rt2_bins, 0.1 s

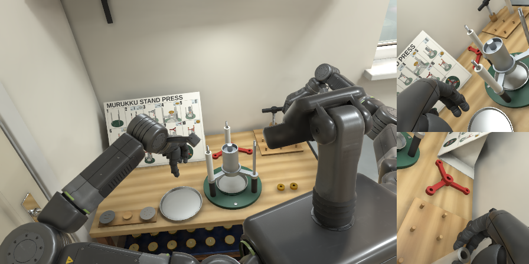R 631 -389 124, 0 0 -100, 57 82 0, 12, tips 16 36 122, 24 62 124, 5 62 124, -10 40 59, -21 40 53. L 425 180 257, 0 1 -100, -82 57 0, 44, tips 15 -17 124, 23 -76 125, 6 -76 125, -10 -40 66, -22 -39 59. Base. Camera -173 287 794, 78 -23 -58, -36 -93 -11

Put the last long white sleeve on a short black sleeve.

0 128 128 128 128 128 128 255 128 127 129 128 128 128 128 129 129 128 128 128 128 128 128 128 128 128 128 128 128 137 128 128 128 128 128 128 128 128 128 128 128 128 128 128 128 128 128 128
